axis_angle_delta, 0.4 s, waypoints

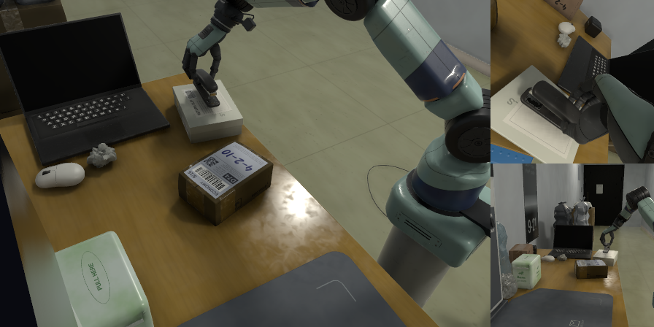R 645 236 130, 0 0 -100, 22 98 0, 29, tips 15 25 124, 21 70 126, 4 69 125, -12 67 121, -28 66 109. Camera -165 808 712, 54 -50 -67, -65 -76 4

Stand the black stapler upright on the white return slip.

position: 0.1 -0.2 -0.7; rotation: -0.67 -0.22 -0.71 0.1; gripper: 1.5; thumb: 0.2 3.2 -1.2; index: -0.1 -2.0 -0.6; middle: 0.0 -1.0 -0.3; ring: 0.0 -0.4 -0.1; little: 0.0 0.0 0.0
